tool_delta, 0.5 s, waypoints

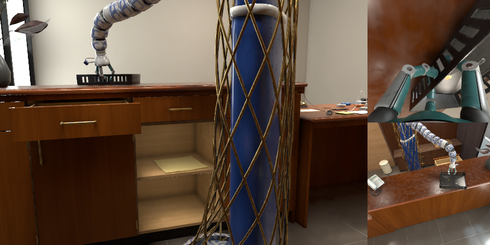R -474 32 1787, 2 97 23, 6 -23 97, 43, tips 0 12 126, 29 25 147, -29 26 147. Camera 1012, 0 16 99, 100 1 0

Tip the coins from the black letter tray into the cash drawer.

R502503462501503488499t500511489i499489499m500490500
